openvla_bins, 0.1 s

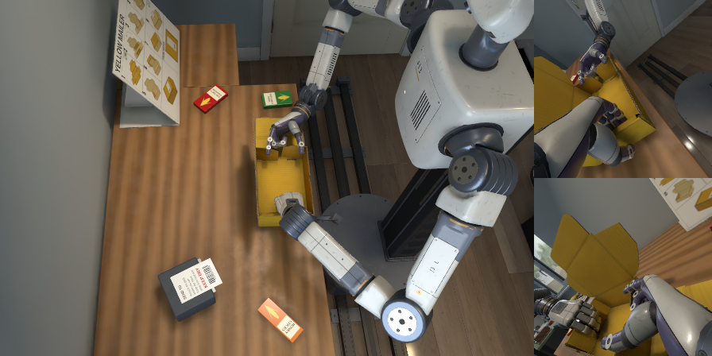R 53 -82 1390, 4 93 -35, -100 2 -7, 59, tips 20 -3 124, 17 97 126, 6 44 72, -10 40 64, -22 39 58. L 75 114 1335, -5 50 86, 6 86 -50, 37, tips 15 -21 125, 21 -74 126, 4 -73 125, -13 -74 122, -27 -75 109. Camera 1256, 5 -47 -88

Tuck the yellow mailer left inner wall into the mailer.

128 128 128 128 128 128 152 128 128 128 128 128 128 128 128 128 128 128 128 128 128 128 128 128 128 128 128 128 99 128 128 128 128 128 128 128 128 128 128 128 128 128 128 128
